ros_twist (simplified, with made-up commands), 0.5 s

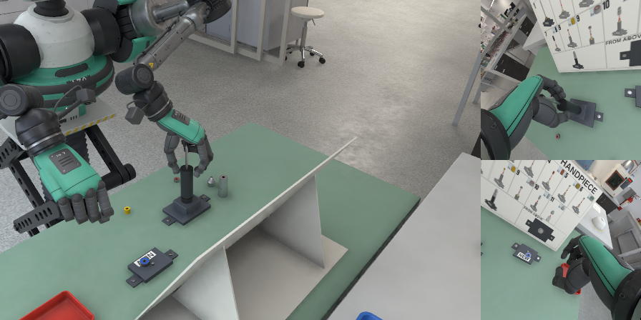R 530 -238 151, 3 7 -100, 100 1 3, 9, tips 17 30 107, 18 65 108, 7 43 74, -10 40 66, -22 39 60. L 502 12 116, 0 -1 -100, -76 -65 1, 29, tips 15 -25 124, 24 -69 125, 6 -69 125, -10 -40 66, -21 -39 59. Base. Camera 1066 -528 656, -51 66 -55, 76 64 6

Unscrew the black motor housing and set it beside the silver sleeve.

right_twist: {linear: {x: 0.000, y: 0.000, z: 0.000}, angular: {x: 0.00, y: 0.00, z: 0.00}}
right_gripper: {position: 0.009}
right_thumb: {thumb_x: 0.000, thumb_y: 0.000, thumb_z: 0.000}
right_index: {index_x: 0.000, index_y: 0.000, index_z: 0.000}
right_middle: {middle_x: 0.000, middle_y: 0.000, middle_z: 0.000}
right_ring: {ring_x: 0.000, ring_y: 0.000, ring_z: 0.000}
right_little: {little_x: 0.000, little_y: 0.000, little_z: 0.000}
left_twist: {linear: {x: -0.001, y: -0.001, z: 0.000}, angular: {x: 0.00, y: -0.02, z: -2.13}}
left_gripper: {position: 0.029}
left_thumb: {thumb_x: 0.000, thumb_y: 0.000, thumb_z: 0.000}
left_index: {index_x: 0.000, index_y: 0.000, index_z: 0.000}
left_middle: {middle_x: 0.000, middle_y: 0.000, middle_z: 0.000}
left_ring: {ring_x: 0.000, ring_y: 0.000, ring_z: 0.000}
left_little: {little_x: 0.000, little_y: 0.000, little_z: 0.000}
cmd_vel: {linear: {x: 0.000, y: 0.000}, angular: {z: 0.000}}
